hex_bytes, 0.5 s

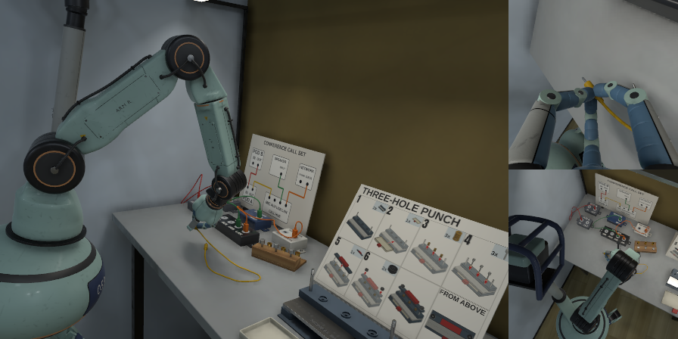R -153 471 1154, -42 73 54, 41 68 -61, 2, tips 0 -6 141, 10 3 143, -10 2 143. Base. Camera 539, 2 23 97, 100 -7 0

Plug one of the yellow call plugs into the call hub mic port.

6EF60493F5E24BF59FFFF8008008008008008008097FB7F4800800800
